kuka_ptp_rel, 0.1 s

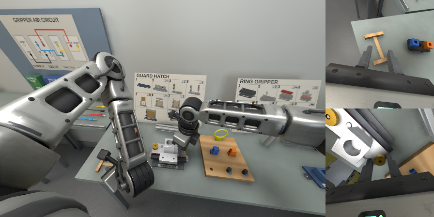R joints 88 5 -101 89 88 -79 -168, 392 52 81, 0 0 -100, 96 -29 0, 35. L joints 98 17 -145 140 -107 98 -156, 232 284 66, 17 75 -64, 97 -23 0, 38. Torso joints 407. Base. Head 22 38. Camera 120 33 493, 73 30 -61, 38 -92 0

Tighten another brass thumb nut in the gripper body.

R: PTP_REL {A1 -0.06, A2 -0.04, A3 -0.04, A4 -0.02, A5 -0.03, A6 0.02, A7 0.24}
R: GRIP(0.0)
